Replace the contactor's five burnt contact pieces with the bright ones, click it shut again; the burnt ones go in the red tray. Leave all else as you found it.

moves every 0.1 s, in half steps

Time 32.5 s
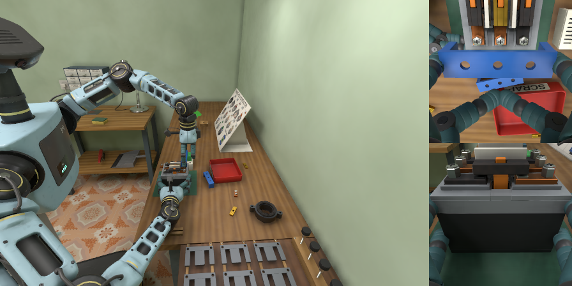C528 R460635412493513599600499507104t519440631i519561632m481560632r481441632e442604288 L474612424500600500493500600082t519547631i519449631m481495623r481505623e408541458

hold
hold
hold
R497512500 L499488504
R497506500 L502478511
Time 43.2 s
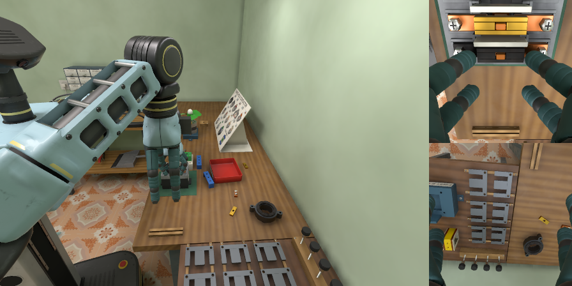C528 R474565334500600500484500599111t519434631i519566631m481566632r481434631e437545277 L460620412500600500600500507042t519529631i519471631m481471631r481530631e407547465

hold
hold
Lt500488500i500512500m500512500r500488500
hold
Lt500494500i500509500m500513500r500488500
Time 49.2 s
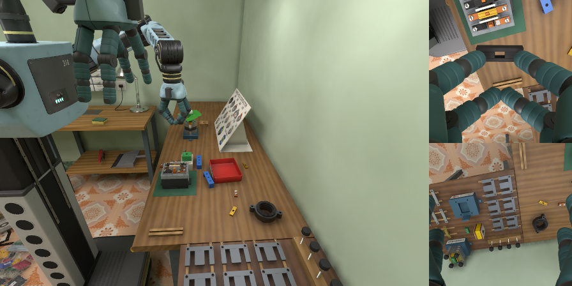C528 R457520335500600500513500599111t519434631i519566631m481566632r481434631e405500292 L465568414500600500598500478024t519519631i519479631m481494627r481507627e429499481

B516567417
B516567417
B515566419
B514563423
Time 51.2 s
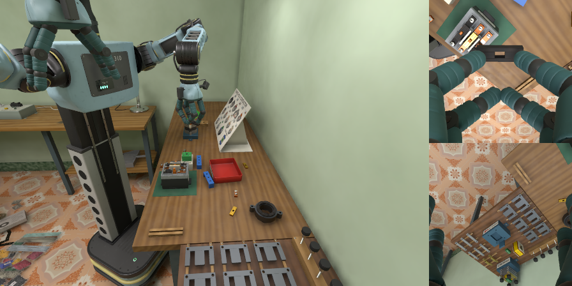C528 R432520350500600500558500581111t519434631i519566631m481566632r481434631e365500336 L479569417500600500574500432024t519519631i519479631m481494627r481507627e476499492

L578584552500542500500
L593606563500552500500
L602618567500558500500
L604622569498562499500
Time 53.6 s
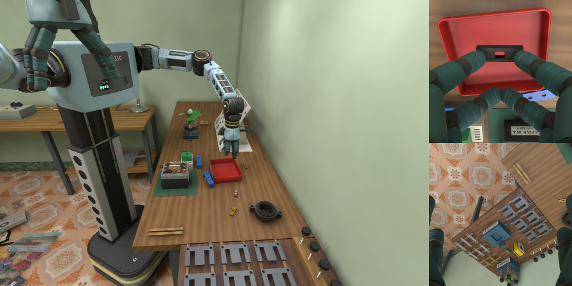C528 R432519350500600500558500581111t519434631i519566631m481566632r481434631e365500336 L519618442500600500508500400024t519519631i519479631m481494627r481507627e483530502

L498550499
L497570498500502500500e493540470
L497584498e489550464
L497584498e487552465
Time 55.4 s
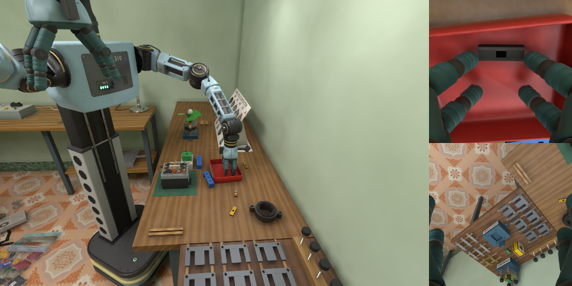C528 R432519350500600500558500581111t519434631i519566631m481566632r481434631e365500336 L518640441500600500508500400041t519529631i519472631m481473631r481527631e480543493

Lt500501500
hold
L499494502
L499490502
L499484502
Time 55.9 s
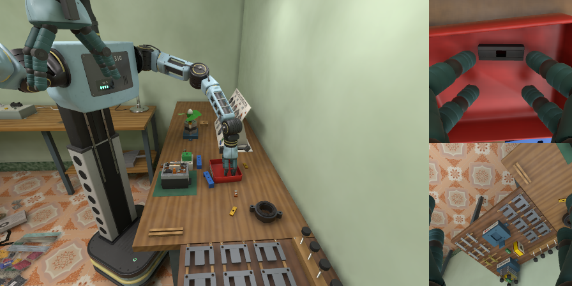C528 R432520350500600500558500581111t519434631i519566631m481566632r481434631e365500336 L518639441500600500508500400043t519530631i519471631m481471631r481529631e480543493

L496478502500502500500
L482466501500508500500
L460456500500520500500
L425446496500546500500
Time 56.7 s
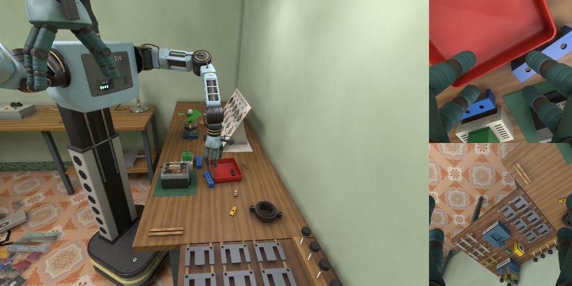C528 R432519350500600500558500581111t519434631i519566631m481566632r481434631e365500336 L498625438501600500458500409043t519530631i519471631m481471631r481529631e483529502

L368446488500612503500
L366446488500614503500e499460492
L366446488502610501500e498460483
L372450490502600501500e494462468
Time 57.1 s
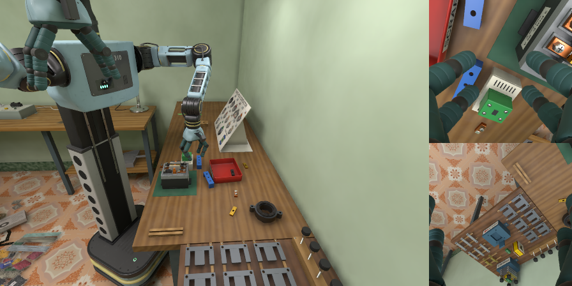C528 R432519350500600500558500581111t519434631i519566631m481566632r481434631e365499336 L476616436501600499412500453043t519530631i519471631m481471631r481529631e483522502

L383460492502584501500e494474468
L412478493502558501500
L441494495502534501500
L470504500
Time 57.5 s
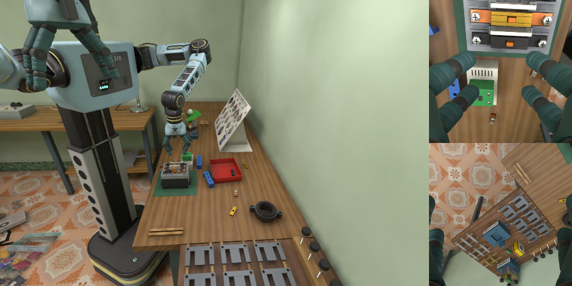C528 R432519350500600500558500581111t519434631i519566631m481566632r481434631e365500336 L460611434501600500401501488043t519530631i519471631m481471631r481529631e482518497

L487504500500506503500
hold
hold
hold
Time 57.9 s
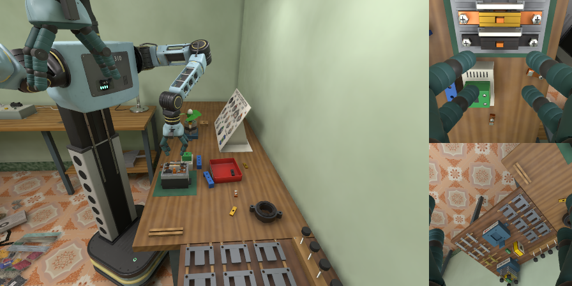C528 R432520350500600500558500581111t519434631i519566631m481566632r481434631e365500336 L458612434500600500400500493043t519530631i519471631m481471631r481529631e482519496

L500508503
L500516503
L500530503
L500538503
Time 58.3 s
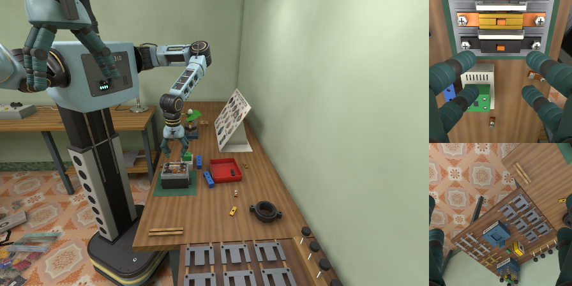C528 R432519350500600500558500581111t519434631i519566631m481566632r481434631e365500336 L458615434500600500400500493043t519530631i519471631m481471631r481529631e482520496

L499538502
L499530502
L498520503
L499512504
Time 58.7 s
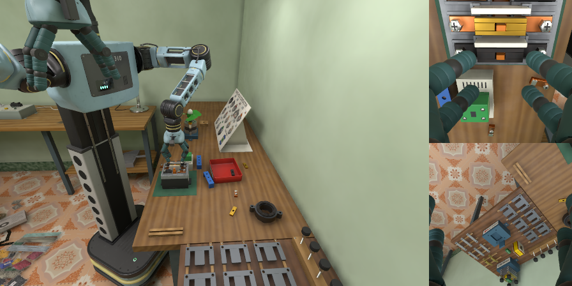C528 R432520350500600500558500581111t519434631i519566631m481566632r481434631e365500336 L458620434500600500400500493043t519530631i519471631m481471631r481529631e482524494

L500506503
hold
hold
L499500502
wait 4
L499500504
hold
hold
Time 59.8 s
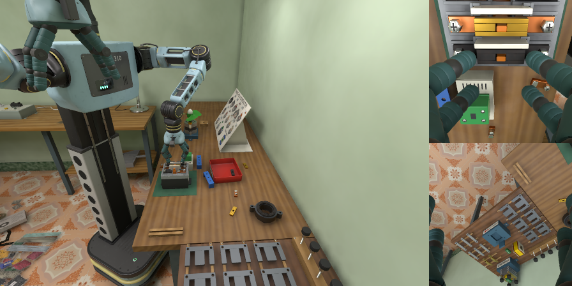C528 R432520350500600500558500581111t519434631i519566631m481566632r481434631e365500336 L458621434500600500400500493043t519530631i519471631m481471631r481529631e482524494

Lt500489500i500511500m500512500r500489500
Lt500488500r500488500
Lt500492500i500508500m500512500r500488500
Lt500503500i500499500m500511500r500489500
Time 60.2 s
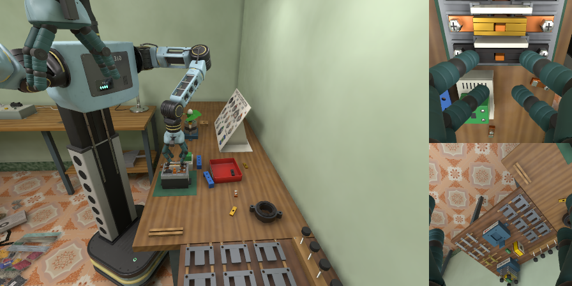C528 R432519350500600500558500581111t519434631i519566631m481566632r481434631e365500336 L458620434500600500400500493035t519524632i519473632m481482631r481518631e482524494

Lt500496498i500509497m500504498r500497498
Lt500493498i500511497m500503498r500497498
Lt500490498i500512497m500503498r500497498
L498498503
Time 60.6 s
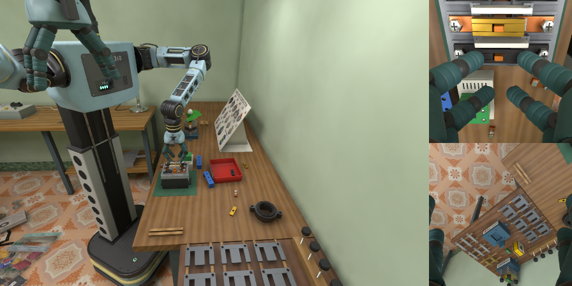C528 R432520350500600500558500581111t519434631i519566631m481566632r481434631e365500336 L458620434500600500400500493025t519520630i519479630m481487629r481513629e482524494

L498496503
L500492503i500508498m500502499r500498499
L500482503t500495499i500509498m500503499r500497499
L500472503t500494498i500510497m500504498r500496498
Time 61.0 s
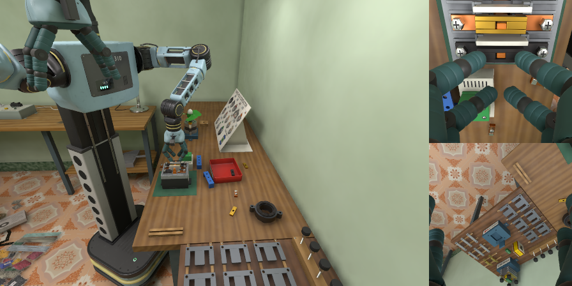C528 R432520349500600500558500581111t519434631i519566631m481566632r481434631e365500336 L458619434500600500400500493024t519520630i519480630m481490628r481511628e482523495

L498466503t500493498i500512497m500504498r500496498
L498468503t500492497i500513496m500504498r500496498
L499476502t500491497i500514495m500504498r500496498
L499486502
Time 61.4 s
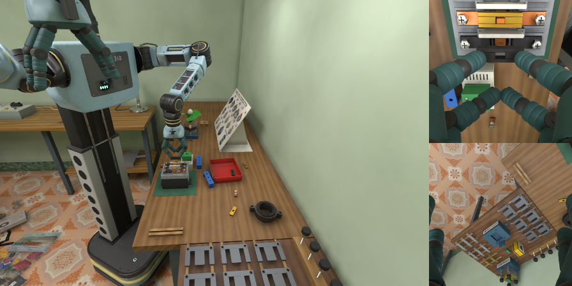C528 R432519350500600500558500581111t519434631i519566631m481566632r481434631e365500336 L458614434500600500400500493024t519520630i519479630m481493627r481507627e482521496

hold
hold
hold
L506494505
L517490508500502500500
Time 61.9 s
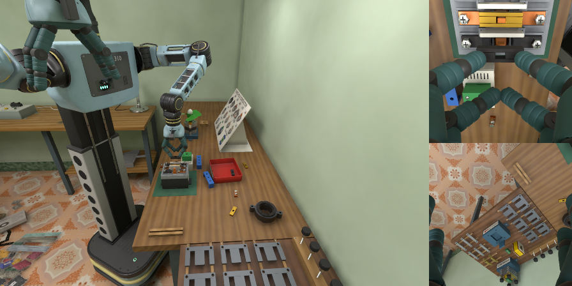C528 R432520350500600500558500581111t519434631i519566631m481566632r481434631e365500336 L458613434500600500400500493024t519520630i519479630m481493626r481507626e482520496

L540494513500504500500
L567502518500508500500
L598516527498514499500
L620526534498518499500e503510542
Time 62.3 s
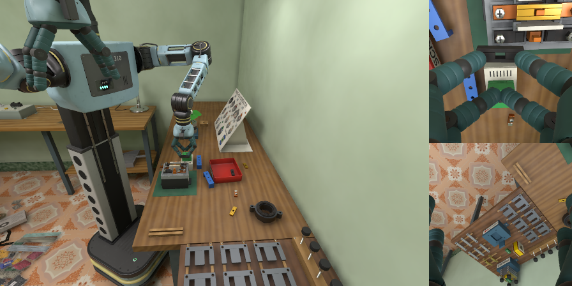C528 R432520350500600500558500581111t519434631i519566631m481566632r481434631e365500336 L471614437500600500400500498024t519520630i519479630m481493626r481507626e483520502

L635534537498520499500
L641536536498520499500
L641536536501520498500
L636536536501520498500
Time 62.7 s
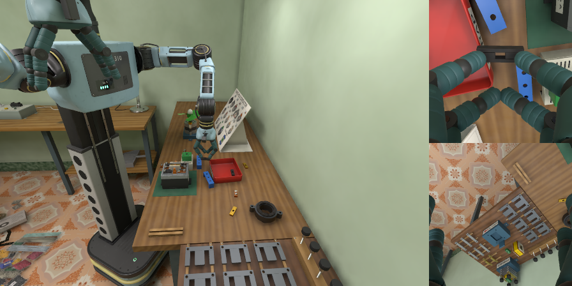C528 R432519350500600500558500581111t519434631i519566631m481566632r481434631e365500336 L494620443499600500400499510024t519520630i519479630m481493626r481507626e483524507

L623534533500518497500
L601534529500514497500
L570532520
L539528512500504497500
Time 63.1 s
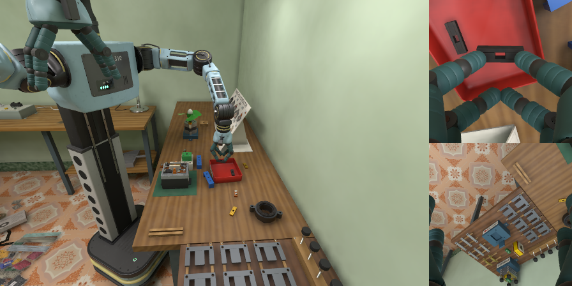C528 R432519350500600500558500581111t519434631i519566631m481566632r481434631e365500336 L511626447499600500402499517024t519520630i519479630m481493626r481507626e483530507

L516518505
hold
hold
hold
L499498502
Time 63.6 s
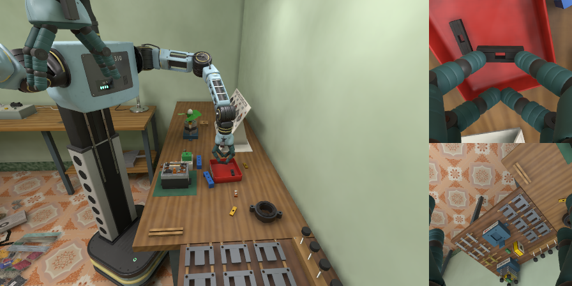C528 R432519350500600500558500581111t519434631i519566631m481566632r481434631e365500336 L512628448500600500402500518024t519520630i519479630m481493626r481507626e483532506

hold
L499504502
L498514499
L498530496499502502500
L499546494
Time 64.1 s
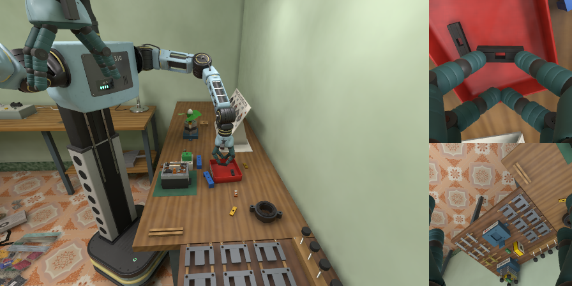C528 R432519350500600500558500581111t519434631i519566631m481566632r481434631e365500336 L512631447500600500402500518024t519520630i519479630m481493626r481507626e483533505

L499552494
L500548497
L498534499
L500522500
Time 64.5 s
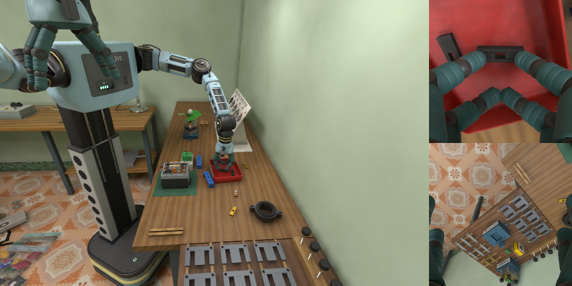C528 R432520350500600500558500581111t519434631i519566631m481566632r481434631e365500336 L512639446499600500402500519024t519520630i519479630m481493626r481507626e482539502

L499510502
hold
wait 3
Lt500495498i500509497m500497501r500503501
Lt500503500i500499500m500486504r500514504
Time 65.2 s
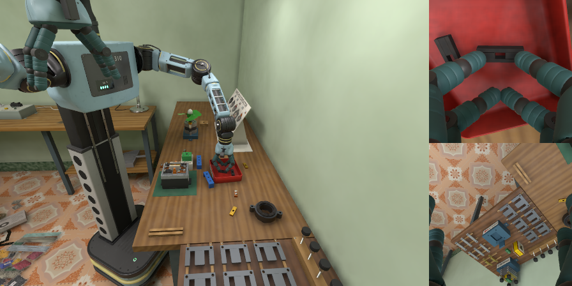C528 R432519350500600500558500581111t519434631i519566631m481566632r481434631e365500336 L512640446500600499402500519024t519520630i519479630m481493627r481508626e482540501

Lt500509501i500492501m500478505r500521505
Lt500510501i500490501r500519504
hold
Lt500503500i500496500m500494500
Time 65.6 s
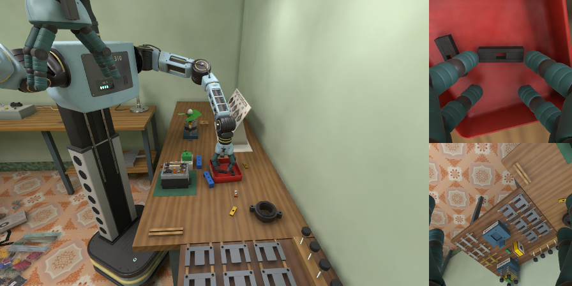C528 R432519350500600500558500581111t519434631i519566631m481566632r481434631e365500336 L512640446500600499402500519039t519528631i519473631m481474631r481526631e482540501

hold
hold
L499496502
L499492502
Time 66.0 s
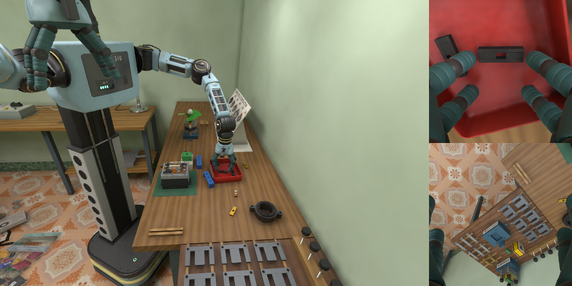C528 R432519350500600500558500581111t519434631i519566631m481566632r481434631e365500336 L512640446500600499402500519043t519530631i519471631m481470631r481529632e482540501

L499484502
L496476502
L490460500
L480442497500502500500
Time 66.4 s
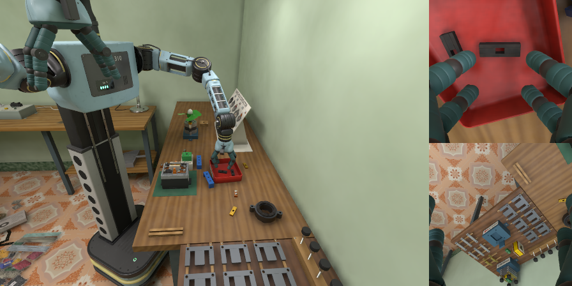C528 R432520350500600500558500581111t519434631i519566631m481566632r481434631e365500336 L512635446500600499402500519043t519530631i519471631m481470631r481529632e482538503

L447424487500508500500e507442518
L413414479500512500500
L377412470502518501500
L361414465502520501500
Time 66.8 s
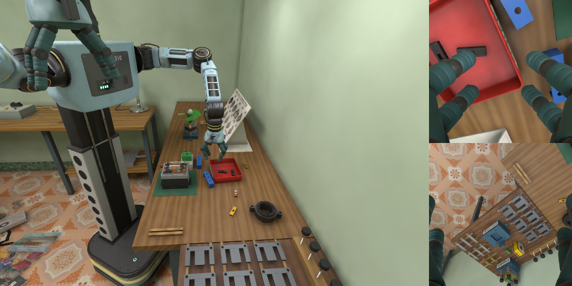C528 R432519350500600500558500581111t519434631i519566631m481566632r481434631e365500336 L497621442500600499403501526043t519530631i519471631m481470631r481529632e483527506

L355420463502522501500
L361430465502520501500
L382454470502516501500
L407480477500512503500
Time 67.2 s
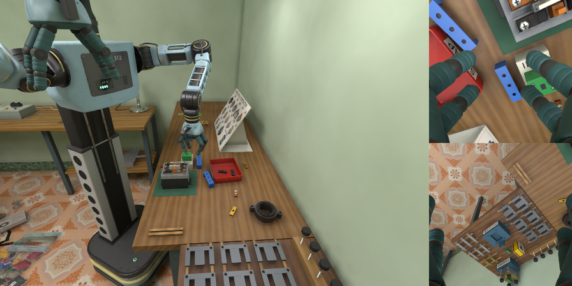C528 R432519350500600500558500581111t519434631i519566631m481566632r481434631e365500336 L478611437501600500406501535043t519530631i519471631m481470631r481529632e483519504

L440508487500508503500
L468522493e500508477
L486522499
hold
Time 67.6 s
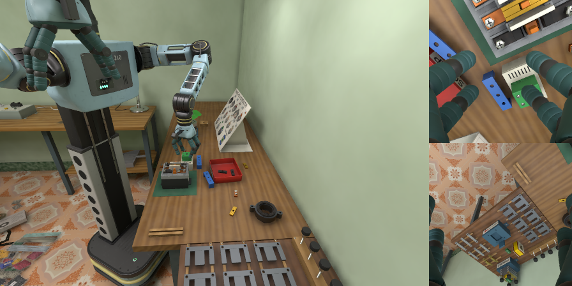C528 R432519350500600500558500581111t519434631i519566631m481566632r481434631e365499336 L470613435500600500408500539043t519530631i519471631m481470631r481529632e483520500

hold
hold
hold
L499500502t500488500i500512500m500512500r500487500
L499502502
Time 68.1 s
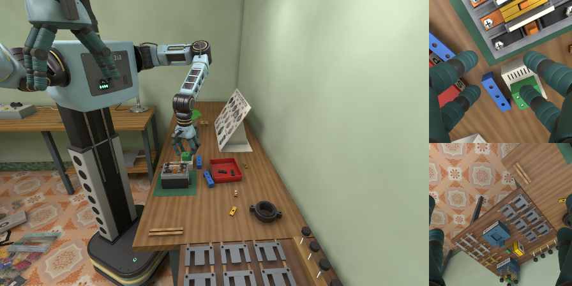C528 R432520350500600500558500581111t519434631i519566631m481566632r481434631e365499336 L470614435500600500408500539039t519528631i519472631m481472631r481527632e483520500

L499504502t500488500i500512500m500512500
L500506503t500497499i500506499m500505499r500494498
L502508501t500497500i500503500m500504500r500497500
L502508501t500497499i500505498m500505498r500493498
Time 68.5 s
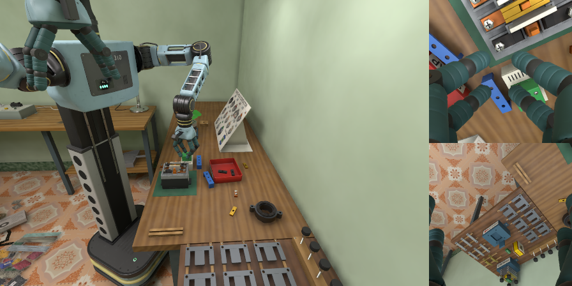C528 R432520350500600500558500581111t519434631i519566631m481566632r481434631e365499336 L470615435500600500408500539018t519517631i519483631m481483631r481516631e483521499

L500508503t500498500i500501500m500501500r500499500
L500510503t500497499i500506498m500505498r500495498
L499514502t500500501i500499501m500499501r500502501
L499520502
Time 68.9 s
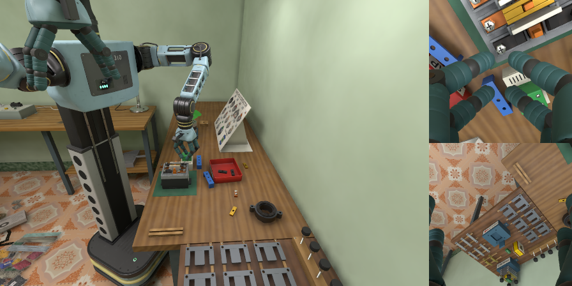C528 R432519350500600500558500581111t519434631i519566631m481566632r481434631e365499336 L470617434500600500408500539012t519515631i519487630m481486630r481513630e483522499

L499526502r500503501
L499530502
L499526502
L498518503
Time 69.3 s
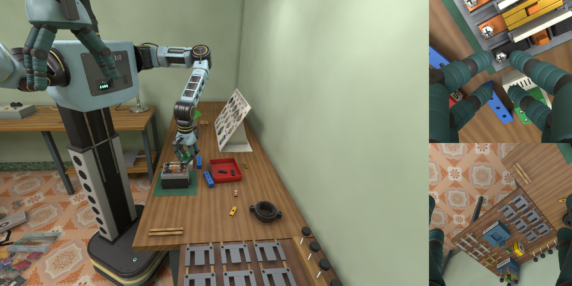C528 R432520350500600500558500581111t519434631i519566631m481566632r481434631e365499336 L470622434500600500408500539014t519515631i519485631m481485631r481515631e483524497

hold
hold
Lt500501500
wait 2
Lt500495500i500505500m500505500r500495500
L499500502
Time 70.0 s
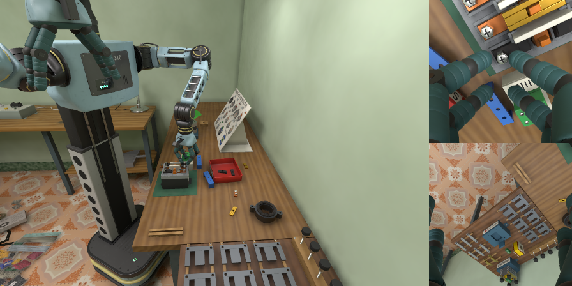C528 R432520350500600500558500581111t519434631i519566631m481566632r481434631e365499336 L470622434500600500408500539012t519514631i519485631m481485631r481514631e483525497

Lt500495500i500505500m500505500r500495500
Lt499500500m500505500r500495500
Li500500499m500505500r500495500
Lm500505500r500495500
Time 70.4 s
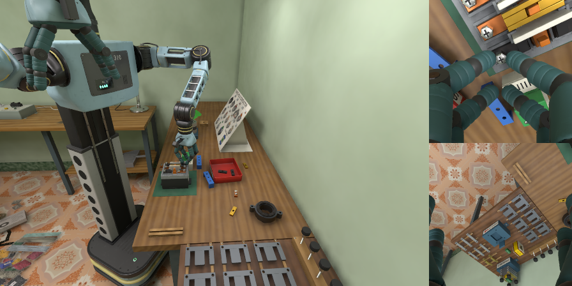C528 R432519350500600500558500581111t519434631i519566631m481566632r481434631e365499336 L470622434500600500408500539008t518512632i519488632m481492631r481508631e483525497

Lt500497499i500503499m500501499r500499499
Lt500494498i500509497m500505497r500495497
Lt500492497i500512496m500509495r500491495
Lm500508496r500492496
hold
L500496503
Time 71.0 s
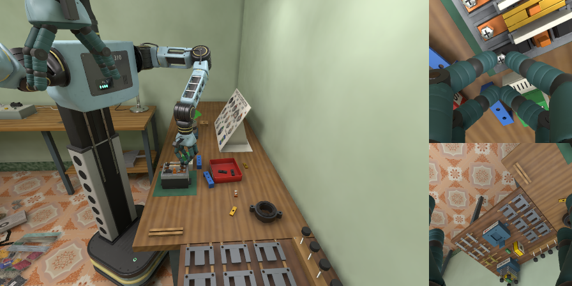C528 R432520350500600500558500581111t519434631i519566631m481566632r481434631e365499336 L470622434500600500408500539006t518511631i519490631m481494630r481506630e483525497

L500492503
L500486503
L498476503
L498464503
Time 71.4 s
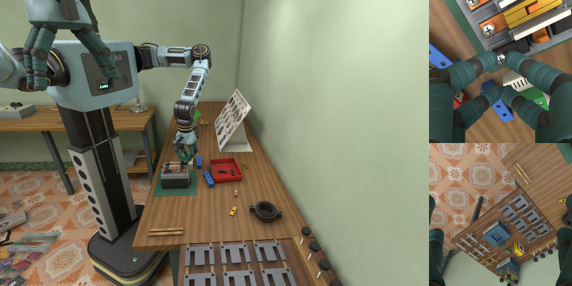C528 R432520350500600500558500581111t519434631i519566631m481566632r481434631e365499336 L470620434500600500408500539005t518511631i519490631m481494630r481506630e483524498

L498458503
L499460502
L499470502
L499484502500502500500
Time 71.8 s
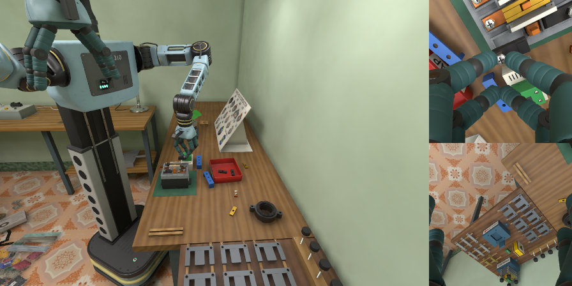C528 R432519350500600500558500581111t519434631i519566631m481566632r481434631e365499336 L470614434500600500408500539005t518511631i519490631m481494630r481506630e483521500

hold
hold
hold
L505494504500498500500
L515490506
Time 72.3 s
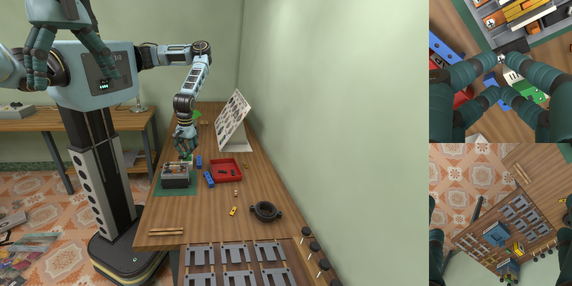C528 R432520350500600500558500581111t519434631i519566631m481566632r481434631e365499336 L471613434500600500408500539005t518511631i519490631m481494630r481506630e483520500

L540494510500494500500
L565506514500490500500
L597522518500484500500
L620534521500482500500
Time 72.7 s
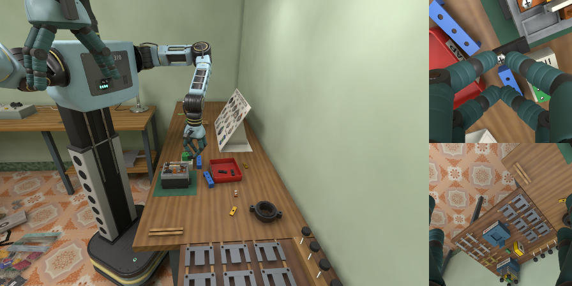C528 R432519350500600500558500581111t519434631i519566631m481566632r481434631e365499336 L482614436499600500406499533005t518511631i519490631m481494630r481506630e483521503

L635542524498478499500
L636544526500478497500
L623544523500480497500
L603542520500484497500
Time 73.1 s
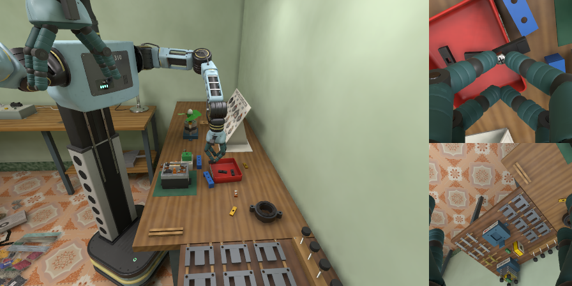C528 R432519350500600500558500581111t519434631i519566631m481566632r481434631e365499336 L504622440499600500402499521005t518511631i519490631m481494630r481506630e483528503

L570538513500490497500
L541530509
L518518503
L506508502
